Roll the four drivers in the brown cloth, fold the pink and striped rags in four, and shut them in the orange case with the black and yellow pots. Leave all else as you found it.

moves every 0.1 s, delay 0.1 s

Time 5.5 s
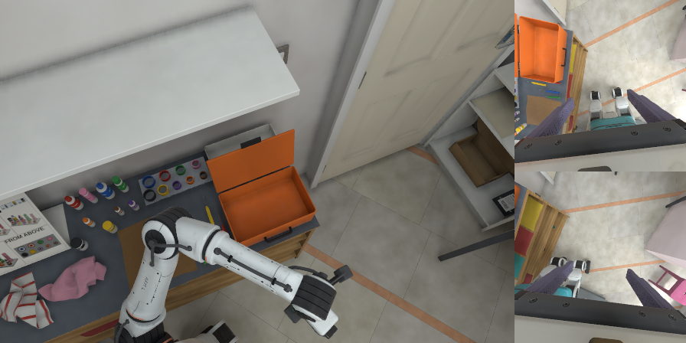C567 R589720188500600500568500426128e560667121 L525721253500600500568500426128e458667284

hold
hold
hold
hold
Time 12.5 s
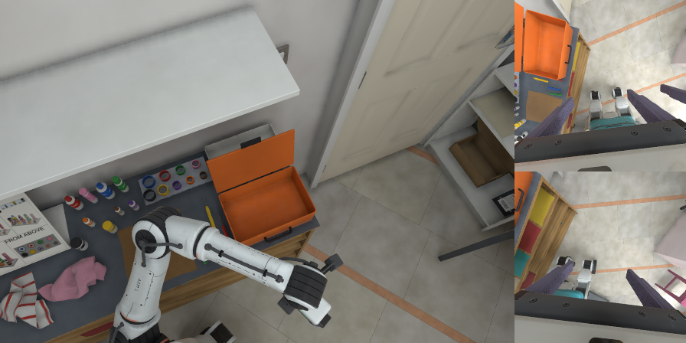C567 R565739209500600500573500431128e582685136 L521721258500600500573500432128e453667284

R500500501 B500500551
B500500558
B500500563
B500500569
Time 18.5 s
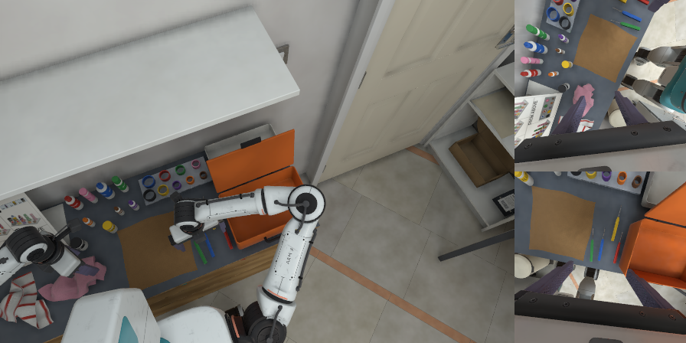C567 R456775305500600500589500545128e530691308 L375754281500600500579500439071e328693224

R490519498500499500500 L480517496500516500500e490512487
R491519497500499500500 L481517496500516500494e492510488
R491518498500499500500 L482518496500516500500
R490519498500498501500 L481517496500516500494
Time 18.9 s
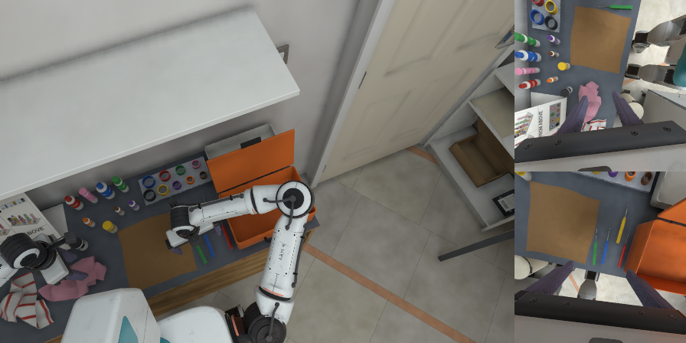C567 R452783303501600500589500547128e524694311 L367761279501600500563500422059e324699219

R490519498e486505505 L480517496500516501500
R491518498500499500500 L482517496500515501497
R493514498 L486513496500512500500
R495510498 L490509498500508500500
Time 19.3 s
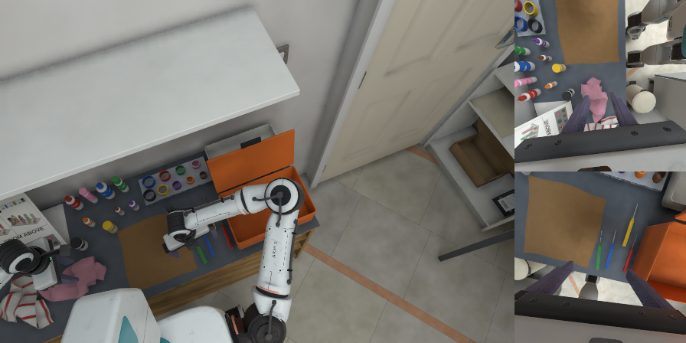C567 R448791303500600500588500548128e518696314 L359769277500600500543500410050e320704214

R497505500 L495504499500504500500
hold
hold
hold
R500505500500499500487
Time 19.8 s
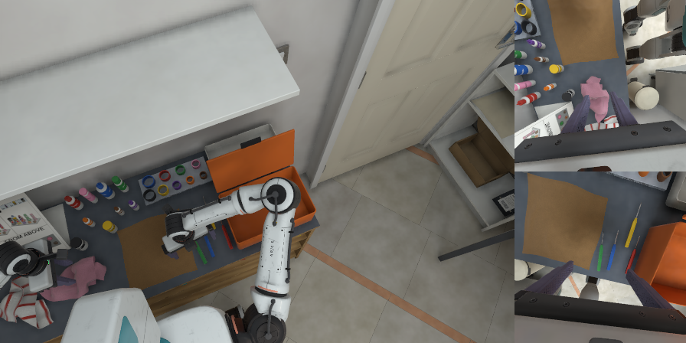C567 R447793302500600500588500548128e515698314 L357770277500600500538500407050e320706212

R500511501500499500464
R499517502
R498521502500500500460
R499522502500500500460
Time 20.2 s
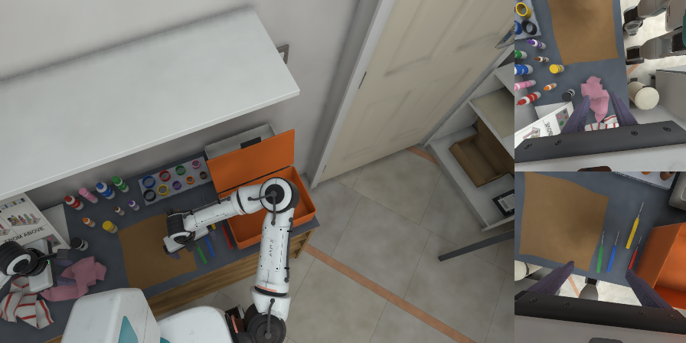C567 R447797303500600500587500549114e514700315 L357770277500600500538500408050e320706212

R499521501500500500460
R499520501501500501471e492508502
R499520502501499500475
R499518501
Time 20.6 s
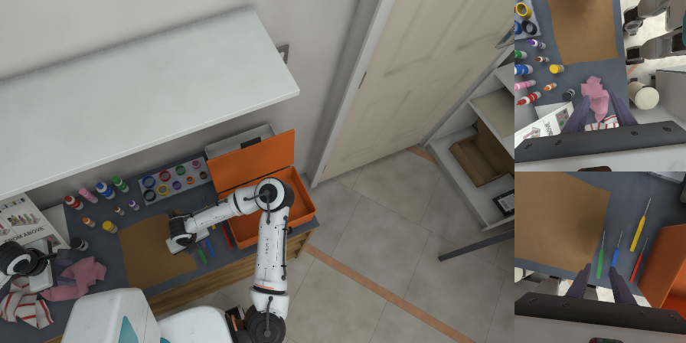C567 R446807303500600500587500549044e511705317 L357770277500600500538500408050e320706212

R500517500
R500516500
R500516500
R500515501
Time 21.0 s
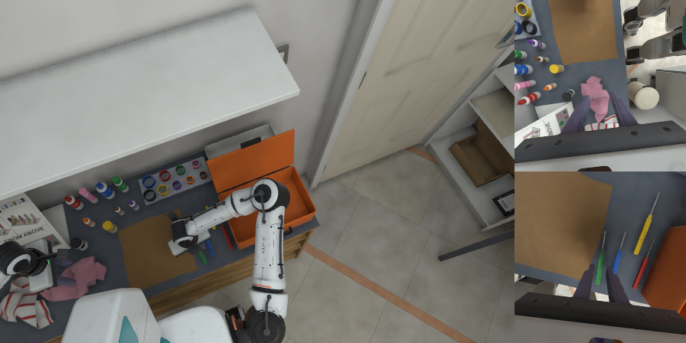C567 R446814304500600500587499550028e509709318 L357770277500600500538500408050e320706212

R500513500
R500510500
R500507500
R500503500
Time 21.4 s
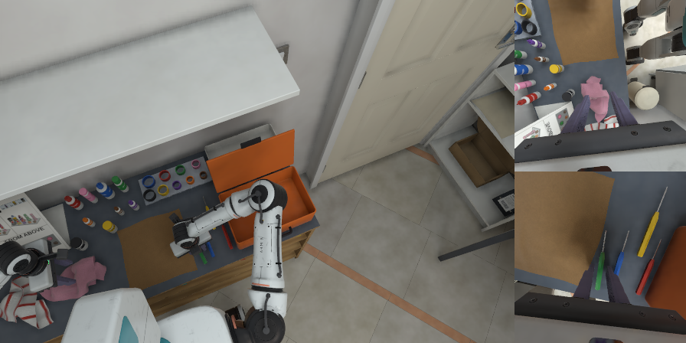C567 R446820304500600500587499550028e507713319 L357770277500600500538500408050e320706212

hold
hold
R500500500500500500496
hold
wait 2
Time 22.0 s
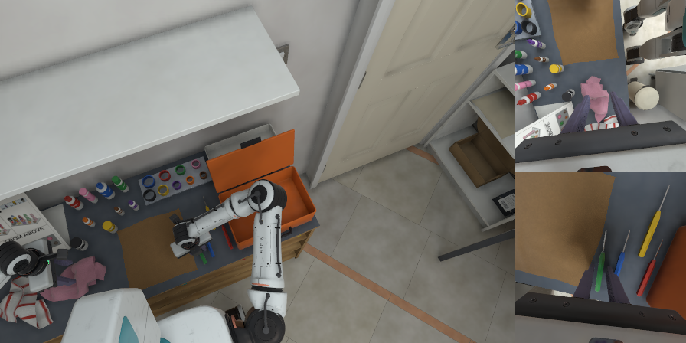C567 R446821304500600500587499550028e507713319 L357770277500600500538500408050e320706212

R500500500500500500496
hold
R500500500500500500496
hold
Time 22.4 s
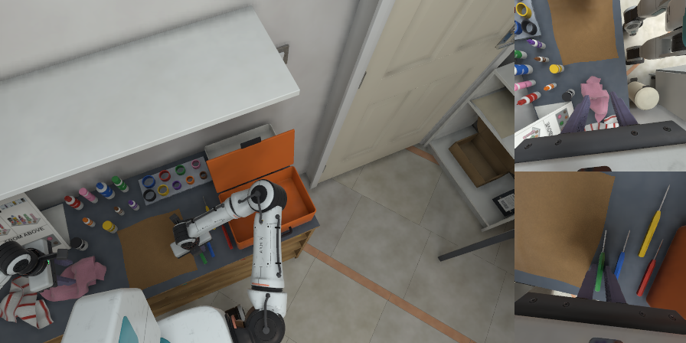C567 R446821304500600500587499550020e507713319 L357770277500600500538500408050e320706212

R500500500500500500496
hold
R500500500500500500496
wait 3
R500493500
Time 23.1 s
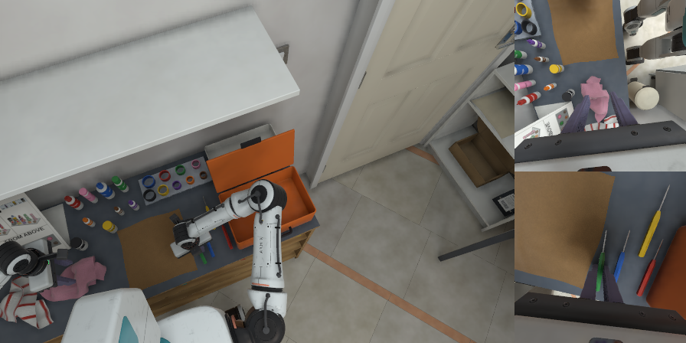C567 R446821304500600500587499550013e507713319 L357770277500600500538500408050e320706212

R500487500
R500482500e504487498
R500480500499499500500e504485497
R499484500500495500500e504490498
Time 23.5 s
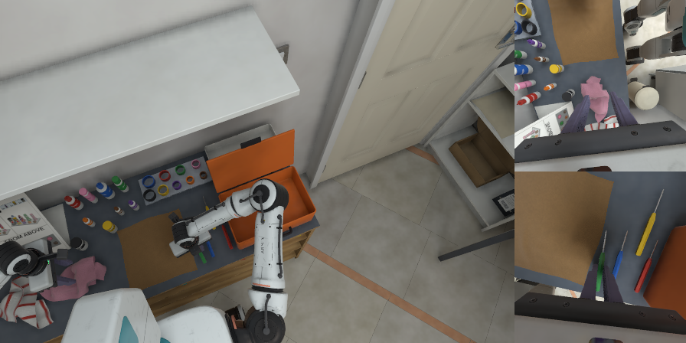C567 R446816304500600500587500550013e509710318 L357770277500600500538500408050e320706212

R498490500500491500500e501495499
R495494500500487500500
R491495500500484500500
R488495499500483500500
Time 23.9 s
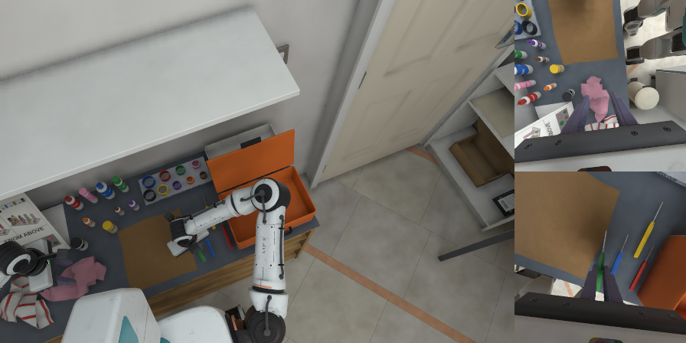C567 R445811304500600500580500560013e509707317 L357770277500600500538500408050e320706212

R486496499500483500500
R484497499500483500500
R483497500500483500500
R482497499500484500500
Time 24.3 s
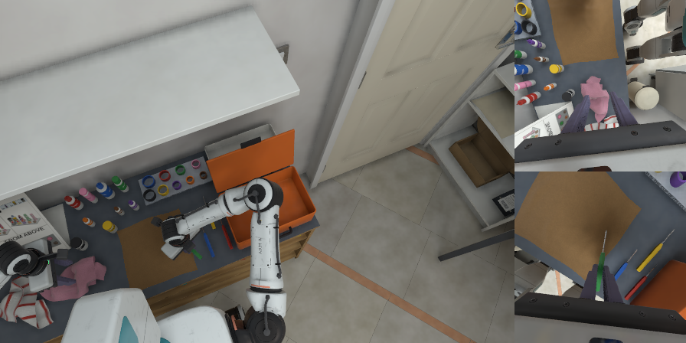C567 R439809303500600500561500579013e504707318 L357770277500600500538500408050e320706212

R481498499500484501500e483500499
R482499500500483501500e484501499
R483499500500483500500e485502499
R484500499500483500500e486503499
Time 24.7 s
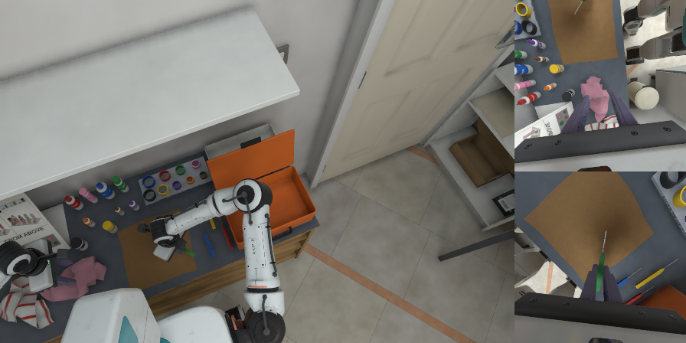C567 R431808303500600500540500592013e497708317 L357770277500600500538500408050e320706212

R484501499500483500500
R485502499500484500500
R485503499500484500500
R484504500500483501500
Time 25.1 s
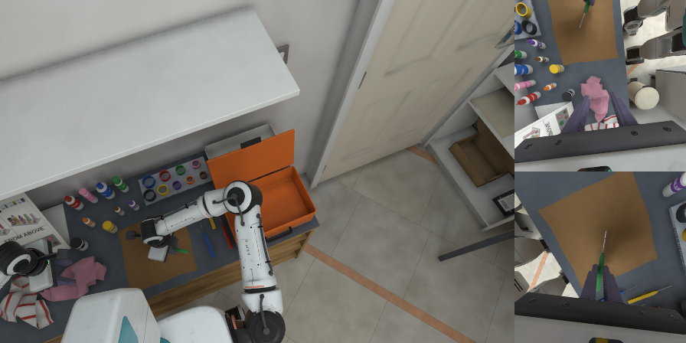C567 R424809302500600500515500599013e491710317 L357770277500600500538500408050e320706212

R484505500500483501500
R484506500501483500500
R484507499501484500500
R484508499500484500500e484506496
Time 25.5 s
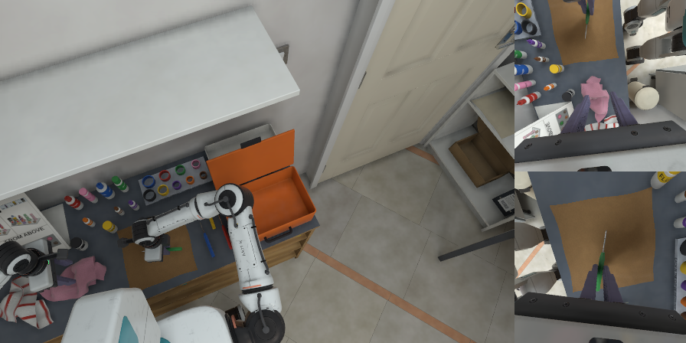C567 R417811302500600500489500599013e485713316 L357770277500600500538500408050e320706212

R484508499500484501500
R488507500500487500500
R492505500500491500500
R495502500
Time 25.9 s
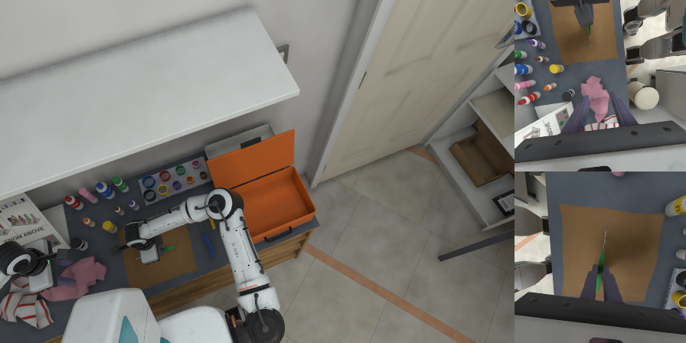C567 R411814302500600500467500594013e478716314 L357770277500600500538500408050e320706212

hold
R500500500500500500500
hold
hold
R500503500
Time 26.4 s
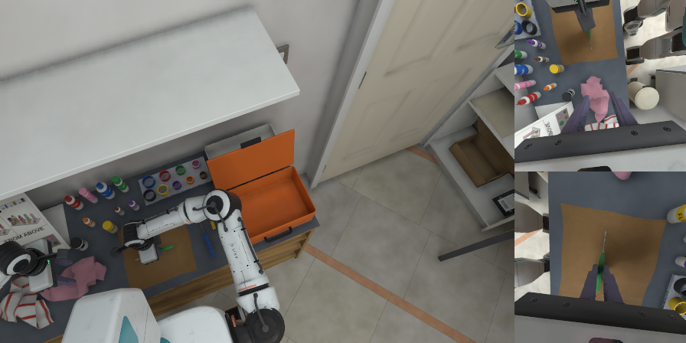C567 R410815302500600500463500593013e477717314 L357770277500600500538500408050e320706212

R500507500
R500509500
R500509500
R500508500
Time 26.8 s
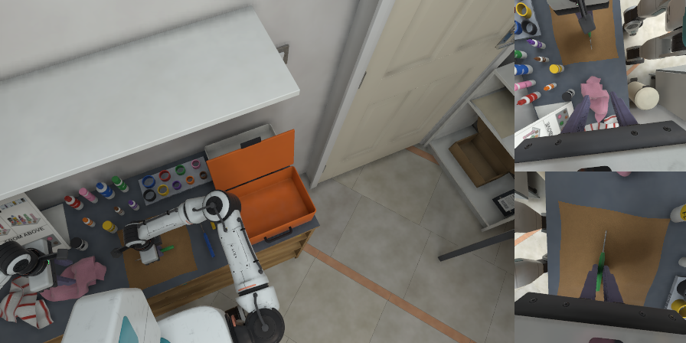C567 R410818302500600500464500593013e477719314 L357770277500600500538500408050e320706212

R500508500
R500505500
hold
hold
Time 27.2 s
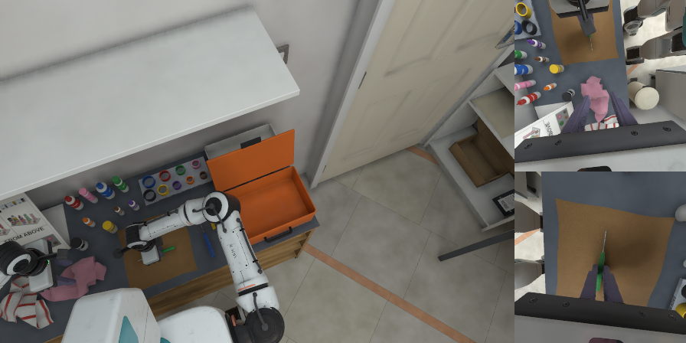C567 R410820301500600500464500593013e476721314 L357770277500600500538500408050e320706212

R500500500500500500511
hold
hold
hold
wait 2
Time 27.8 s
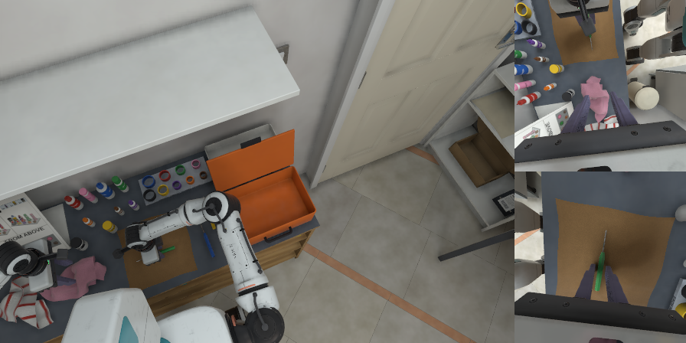C567 R410820301500600500464500593024e476721314 L357770277500600500538500408050e320706212

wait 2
R500493500
R500486500500500500504
R500483500
R501484500500502500500e502488500
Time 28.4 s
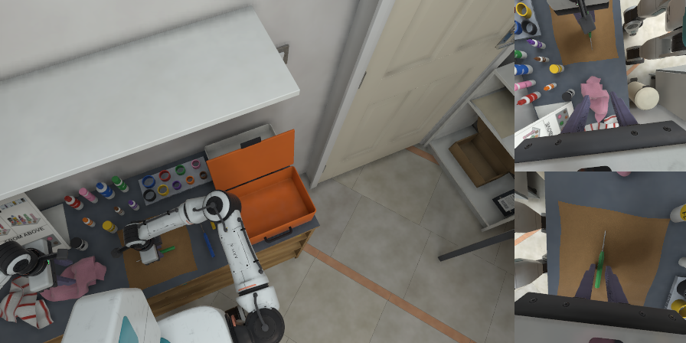C567 R410817302500600500464500593024e477719314 L357770277500600500538500408050e320706212

R503487501500508500500e503487500
R506492501500514500500
R510495501500517500500
R514496503500518500500
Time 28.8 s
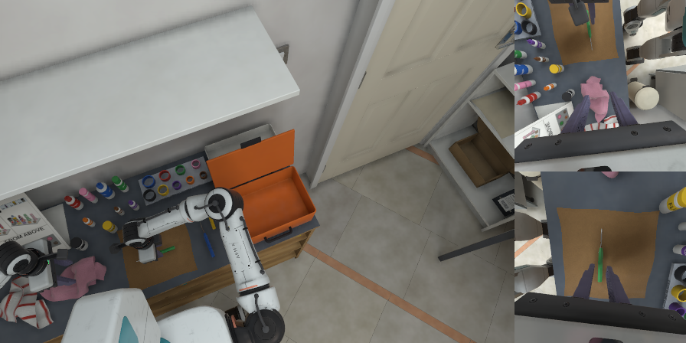C567 R411812302500600500477500597028e479715314 L357770277500600500538500408050e320706212

R518496503500518500500
R521496503500517500500
R522497504499517500500
R523498504499517499500
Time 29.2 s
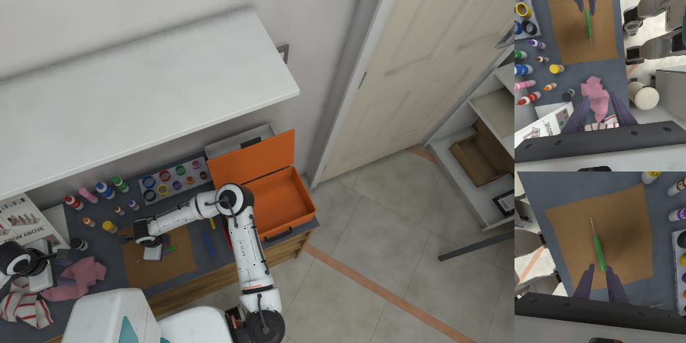C567 R420810303499600500504500600028e486712316 L357770277500600500538500408050e320706212

R523499504500517499500e519492502
R522499504500518500500e518491501
R521499504500518500500e518494501
R520500504500517500500
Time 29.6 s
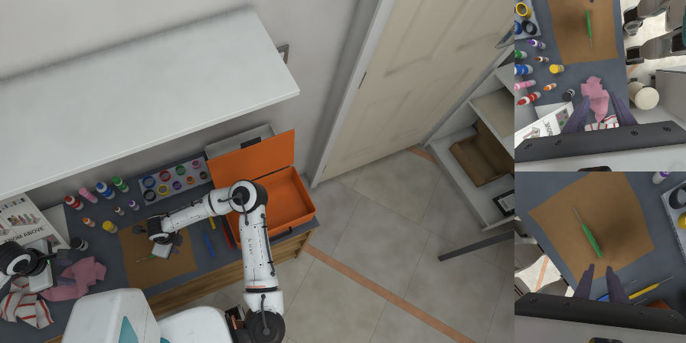C567 R429809305500600500531500595028e495709317 L357770277500600500538500408050e320706212

R520501504500517500500
R521501504500517499500
R522502504500517499500
R523503504500517500500
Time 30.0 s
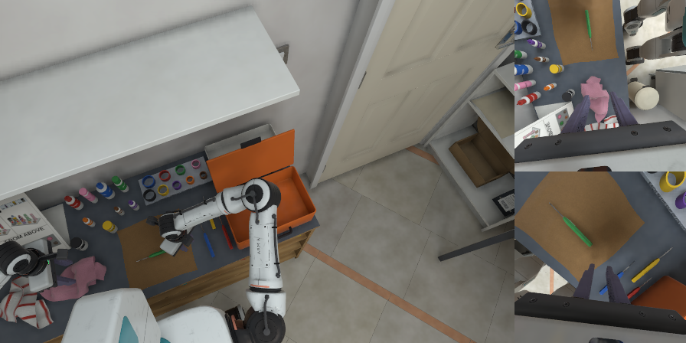C567 R438810307500600500554500584028e503708318 L357770277500600500538500408050e320706212

R523503504500517500500
R522503504500517500500
R520504503500518500500e517499498
R518505502500518499500e513498498
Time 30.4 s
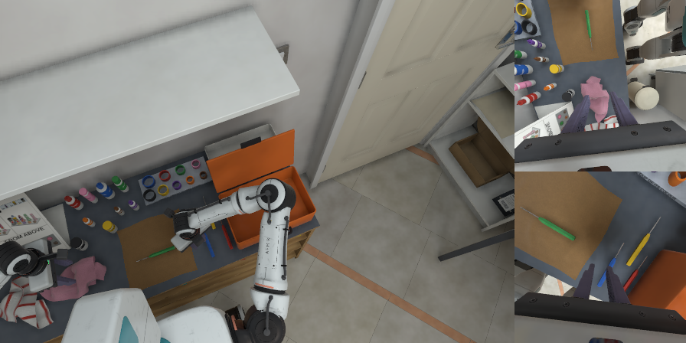C567 R448811309499600500574500567028e513708317 L357770277500600500538500408050e320706212

R514505503500517499500e510499498
R511506502500516500500
R506507501500513500500
R502509500500508500500 L500500500
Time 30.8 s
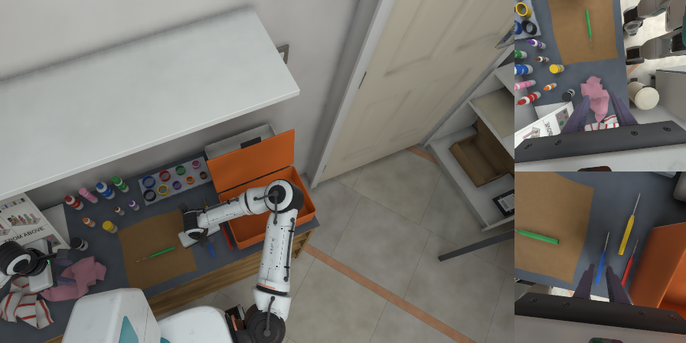C567 R454813310500600500589500546028e518708317 L357770277500600500538500408050e320707212

R500513501500504500500e500511502
R500515500e502519503
R500513500e502517502
R500510500e499509501
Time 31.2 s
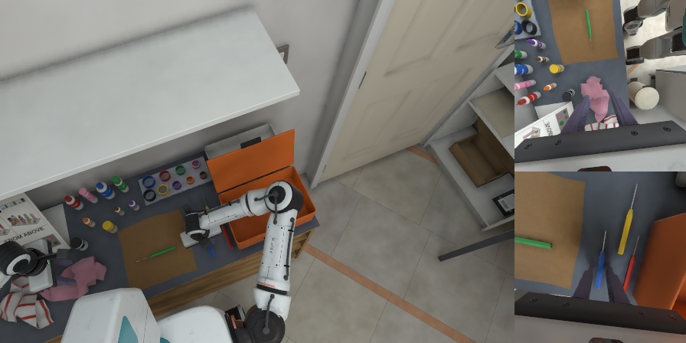C567 R454819310500600500591500541028e518713317 L357770277500600500538500408050e320706212

hold
R500501500
hold
hold
R500500500500500500496
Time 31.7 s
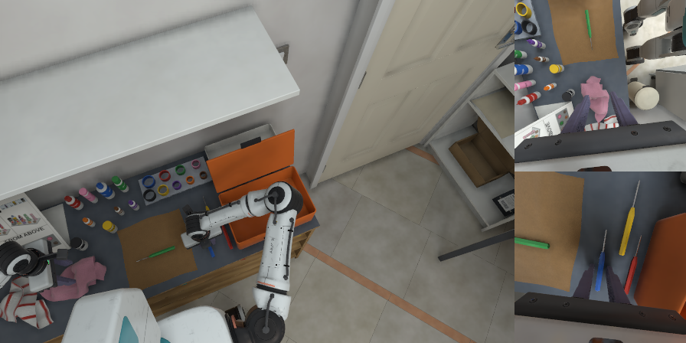C567 R454821310500600500591500541028e518716318 L357770277500600500538500408050e320707212

hold
hold
hold
R500500500500500500496
hold
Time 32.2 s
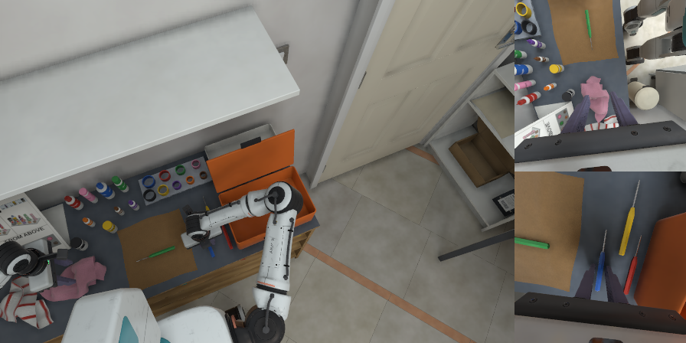C567 R454821310500600500591500541020e518716318 L357770277500600500538500408050e320707212

R500500500500500500496
hold
R500500500500500500496
hold
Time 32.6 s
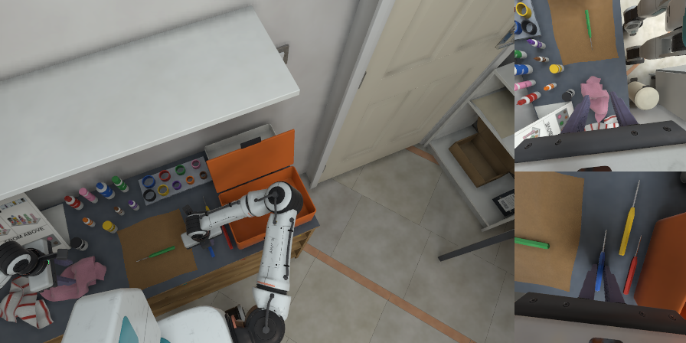C567 R454821310500600500591500541014e518716318 L357770277500600500538500408050e320707212

R500500500500500500496
hold
R500500500500500500496
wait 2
R500493500
R500487500
R500482500
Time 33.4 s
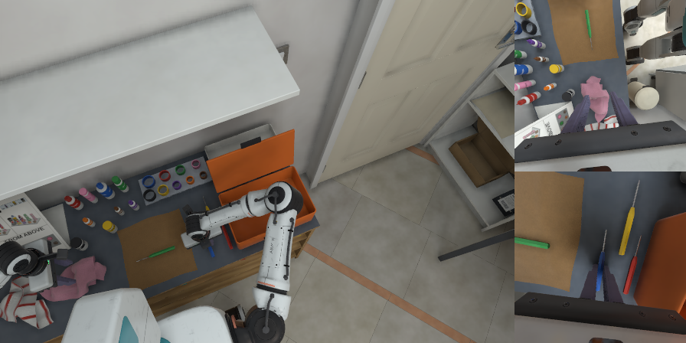C567 R454820310500600500591500541013e519715318 L357770277500600500538500408050e320707212

R500480500500499500500
R499484500500495500500
R497490499500491500500
R494494498499487499500
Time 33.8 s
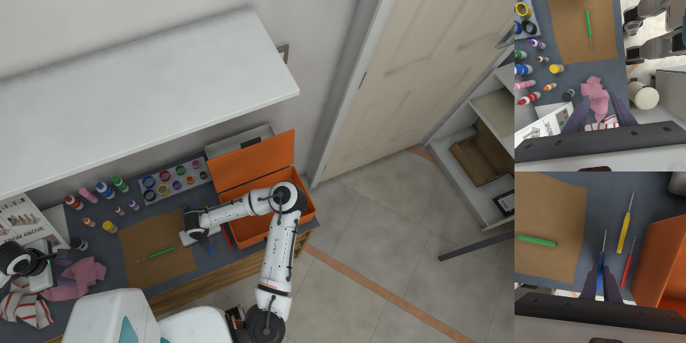C567 R454812310500600501590500544013e521711317 L357770277500600500538500408050e320707212

R491495497499484499500
R488496496500483500500e489496502
R486496495500483501500e486494501
R483496494500483500500e483497502
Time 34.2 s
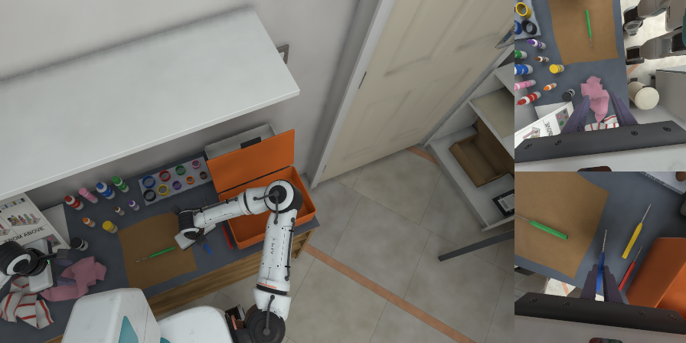C567 R450810309500600500578500563013e517710317 L357770277500600500538500408050e320706212

R481497494500483500500e480499502
R480498494500483500500e480499502
R480498494500484501500
R480498493500484501500
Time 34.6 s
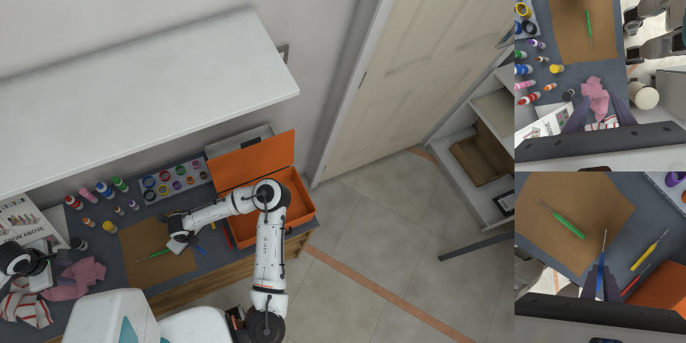C567 R442809306500600500559500581013e509709318 L357770277500600500538500408050e320706212

R480499493500483500500
R481500493500483500500
R483500494500484500500
R482500494500484501500
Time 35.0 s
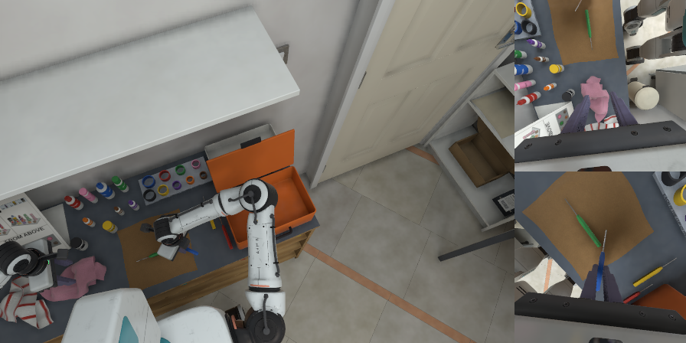C567 R434808303500600500537500593013e501710318 L357770277500600500538500408050e320706212

R480502494500483501500
R478503493500483500500
R478503493500483500500
R478504493500483500500e477502496
